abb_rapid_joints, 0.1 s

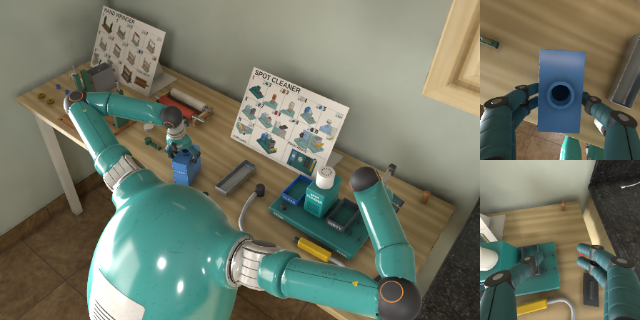R joints 74 112 -32 129 -96 69 -32, 491 -364 251, 64 -8 -77, -12 -99 0, 51, tips 0 -35 145, 12 34 146, -12 34 146. L joints 55 102 -25 143 -92 83 -7, 362 314 103, 23 8 -97, 31 -95 -1, 55, tips 0 37 146, 12 -36 146, -12 -36 147. Torso joints 415. Base. Camera -437 -585 1219, 56 45 -69, 63 -78 0
T_ROB_R: MoveAbsJ [74.3,112.1,-32.4,128.7,-95.9,69.0,-32.4], vmax, fine, tool0;
T_ROB_R: g_MoveTo 51.1;
T_ROB_R: Set_thumb [0.0,-34.5,145.5];
T_ROB_R: Set_index [11.5,33.8,146.3];
T_ROB_R: Set_middle [-11.5,33.7,146.2];
T_ROB_L: MoveAbsJ [55.4,101.8,-24.9,143.4,-92.2,83.3,-7.1], vmax, fine, tool0;
T_ROB_L: g_MoveTo 55.3;
T_ROB_L: Set_thumb [0.0,36.7,145.6];
T_ROB_L: Set_index [11.5,-35.7,146.5];
T_ROB_L: Set_middle [-11.5,-35.7,146.9];
Set_torso [414.5];
Set_base [0.0,0.0,0.0];

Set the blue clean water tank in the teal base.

T_ROB_R: g_MoveTo 51.9;
T_ROB_R: Set_thumb [0.0,-34.8,145.5];
T_ROB_R: Set_index [11.5,34.1,146.3];
T_ROB_R: Set_middle [-11.5,33.9,146.2];
T_ROB_L: MoveAbsJ [55.5,101.6,-24.9,143.4,-92.2,83.5,-7.1], vmax, fine, tool0;
T_ROB_L: g_MoveTo 40.3;
T_ROB_L: Set_thumb [0.0,26.4,143.6];
T_ROB_L: Set_index [11.5,-28.6,145.5];
T_ROB_L: Set_middle [-11.5,-28.7,145.4];
